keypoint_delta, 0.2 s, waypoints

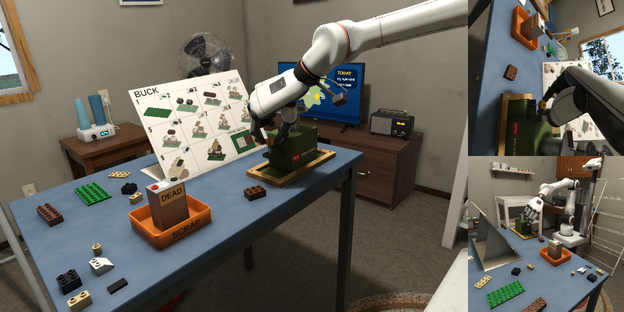R 72 278 797, -3 86 50, -100 0 -6, 10, tips 22 43 177, 22 87 178, 9 63 92, -14 60 83, -31 58 75. Base. Camera 398, -3 37 93, 100 9 0

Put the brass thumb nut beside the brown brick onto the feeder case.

R501502498491500498510500500t501506499i501494499m500500500r500500500l501500500 B500500500
